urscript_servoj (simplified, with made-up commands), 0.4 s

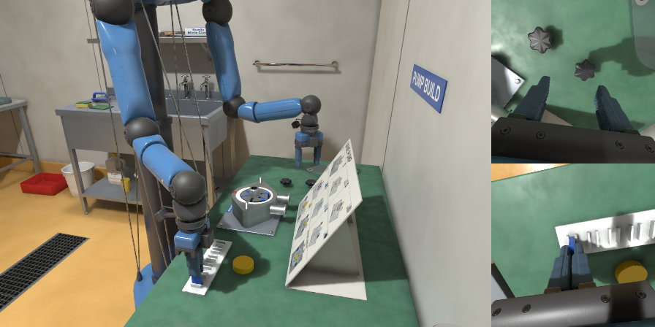R joints 19 15 75 0 -89 -42, 501 -361 57, 0 0 -100, -39 92 0, 7. L joints 10 4 99 0 -102 -46, 456 284 114, 0 0 -100, 58 81 0, 66. Torso joints 819. Base. Camera 995 -783 596, -57 72 -38, 79 62 -2
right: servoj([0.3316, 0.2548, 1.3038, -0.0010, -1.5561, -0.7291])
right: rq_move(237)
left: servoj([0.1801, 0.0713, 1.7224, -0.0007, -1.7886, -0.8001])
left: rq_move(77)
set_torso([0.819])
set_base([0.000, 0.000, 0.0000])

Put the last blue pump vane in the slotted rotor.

right: servoj([0.3028, 0.2261, 1.4687, -0.0012, -1.6930, -0.7005])
right: rq_move(255)
set_base([0.000, 0.000, -0.0001])
